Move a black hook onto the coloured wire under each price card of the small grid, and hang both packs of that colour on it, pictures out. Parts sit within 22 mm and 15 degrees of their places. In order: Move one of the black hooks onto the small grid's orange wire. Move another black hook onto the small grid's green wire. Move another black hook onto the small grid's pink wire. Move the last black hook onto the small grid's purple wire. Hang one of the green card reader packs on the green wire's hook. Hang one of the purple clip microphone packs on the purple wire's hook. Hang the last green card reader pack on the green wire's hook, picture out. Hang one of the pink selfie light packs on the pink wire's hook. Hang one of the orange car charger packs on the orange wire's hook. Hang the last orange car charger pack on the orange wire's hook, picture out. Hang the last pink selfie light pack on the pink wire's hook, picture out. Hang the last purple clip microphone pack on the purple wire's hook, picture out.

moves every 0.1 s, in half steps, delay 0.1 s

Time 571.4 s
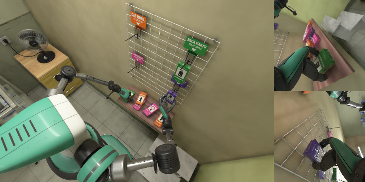C559 R561710365555459573421502561059t516511624i524585626m506584625r490542556l478541551e536660266 L481775408525590536420498560077t515499624i523407625m506407625r490460566l479461559e381685400

hold
hold
hold
hold
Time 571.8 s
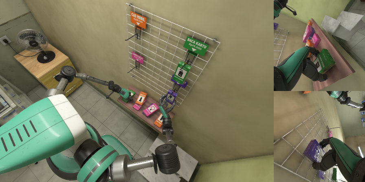C559 R561711365555459573421502561059t516511624i524585626m506584625r490542556l478541551e536660266 L482775408525590536420498560077t515499624i523407625m506407625r490460566l479461559e381685400

R499500499 Lt500497500i500502500m500502500
R497504500e496496516 Lt500494500i500505500m500505500
R497506500e494492524 Lt500494500
R497506503501500501500e494496527 Lt500494500i500505500m500505500
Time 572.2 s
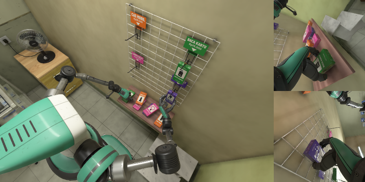C559 R561711364555459573421502561059t516511624i524585626m506584625r490542556l478541551e535659267 L482774408525590536420498560072t515497624i523410625m506409625r490460566l479461559e381685400

R499504501e494494521 Lt500495500i500505500m500505500
R500506500e494496521 Lt500495500i500505500m500505500
Re495494514 Lt500499500i500505500m500505500
Lt500496500i500501500m500501500
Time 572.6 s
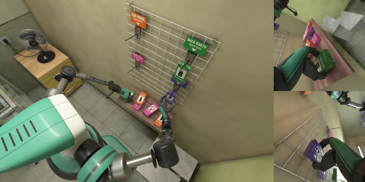C559 R560712365555459573421501561059t516511624i524585626m506584625r490542556l478541551e534658272 L482775408525590536420498560062t515491624i523415625m506415625r490460566l479461559e381685400

Lt500490500i500502500m500502499r500499498l500500498
Lt501485499i500504500m500503499r500500497
R497500500 Lt501487499m500505499r500500497l501500497
Li500507500m500507499r500500497
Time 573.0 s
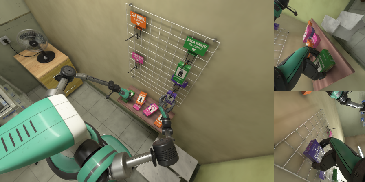C559 R560713365555459573421501561059t516511624i524585626m506584625r490542556l478541551e534658273 L481775408525590536420498560060t515490624i524415625m506415625r490459564l479461558e381685400

Lr500500497l501499498
R500498500500498500500 Lr500500497l500500498
hold
Lr500500497l500500498
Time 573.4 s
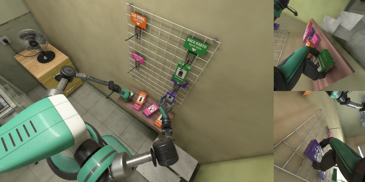C559 R560713365555459573420501560059t516511624i524585626m506584625r490542556l478541551e534658273 L481775408525590536420498560059t515489624i524416625m507416625r490460560l479460555e381685400

R500500500
R499502499 Lr500499498l500499498
R499502499500500503500
hold
Lr499499499l500499499
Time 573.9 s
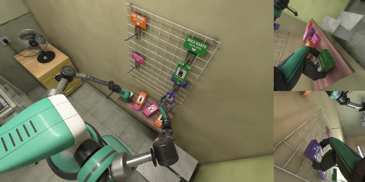C559 R560713365555459573420501560059t516511624i524585626m506584625r490542556l478541551e534658273 L481775408525590536420498560059t515489624i524416625m507416625r490459558l479459552e381685400

hold
hold
Lr500499499
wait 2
Rt500506500i500497500m500497500 L499488499
Rt501500500i500499500m500499500 L497474494503500497500
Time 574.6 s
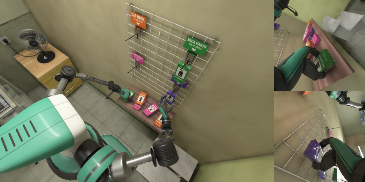C559 R560713365555460573420500560059t515511624i524585626m506584625r490542556l478541551e534658272 L481774408525590536420498560059t515489624i524416625m507416625r490458556l478458551e381685400

Rt500499500i500501500m500501500 L495450485508500494500
R500502497t500499500i500502500m500502500 L495434473512500490500e466466501
R497504494t500499500i500503500m500503500 L497432456514500488500e453494497
R493506490t500498500i500503500m500503500 L499442448515500487500e446526494
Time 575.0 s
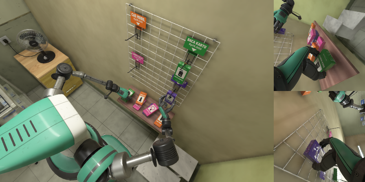C559 R560713365555460573420500560063t515508624i524586626m506586626r490542556l478541551e534658272 L481764404529586542420498560059t515489624i524416625m507416625r490458556l478458551e378679401

R488506486t500492500i500507500m500506500r500500503l500500502 L501446443519502485500
R479514472496500502500t500493500i500505500r500499504l500499503e509504464 L502436436523502481500
R466524455493500505500i500502500r501497505l501498506e513506439 L507426425528500479500
R454532438486502512500r500499505l500499504e510496427 L513416422529500478500
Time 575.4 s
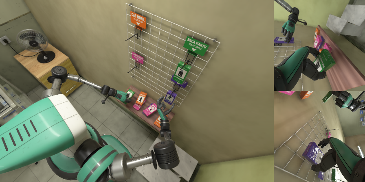C559 R557716361556462574420501560076t515502624i524593626m506592626r490541559l478541553e535659270 L481752393539575553420498560059t515489624i524416625m507416625r490458556l478458551e368685399

R446534428478502518500r500500504l500500503e500476435 L520410423526500478500
R449534434473502524500r500501503l500500502e494466445 L526410431523502481500
R461526445473506524500r500500502e490462452 L533408441521502484500
R474518457474510525500r500500502l501500501e487462458 L541406450519500485500
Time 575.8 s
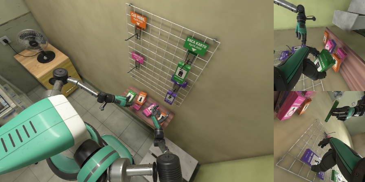C559 R547723347561480577421500562076t515501624i524592626m506593626r490541564l478540558e535656256 L486733378548559565420499560059t515489624i524416625m507416625r490458556l478458551e369689398

R483514465476512526500l501500501e485462467 L546410453517500488500
R490508472477514528500 L551408457515500490500
R495502476477516525500l500499501 L552406458515500490500
R499500480477518525500e482466467 L551406460514500488500
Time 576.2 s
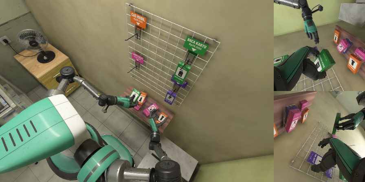C559 R544726341568505573427497569076t515501624i524592626m506593626r490541566l479540559e532648249 L496714369552547571420499560059t515489624i524416625m507416625r490458556l478458551e383687400

R501500482478518526500e483474460 L551406460514502488500
R501500482478518526500e480472468 L552406461514502488500
R499500483480518525500e477464484 L554406460515500490500
R501500484478518523500e477466487 L554406460515500490500e576450477
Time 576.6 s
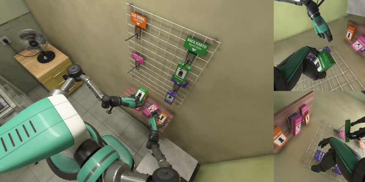C559 R544727336574529561437497578076t515501624i524592626m506593626r490541566l479539559e529642242 L507694361556536575420499560059t515489624i524416625m507416625r490458556l478458551e399680399

R502500486480518525500e478472482 L552406461514500488500e570446472
R501498487484516520500e481476488 L551406460514502488500
R500500489488512516500 L551406460514502488500
L552406458515500490500
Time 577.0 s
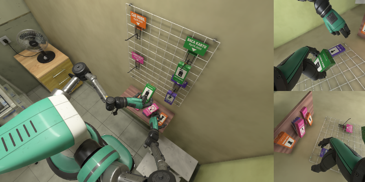C559 R544728333574547548447499585076t515501624i524592626m506593626r490541566l479539559e524636239 L518674353558524578420499560059t515489624i524416625m507416625r490458556l478458551e414669393

R501498499497502503500 L552406461512500490500e549436456
L554406460512500490500e545434452
L554404460514502488500
L552406461517502488500
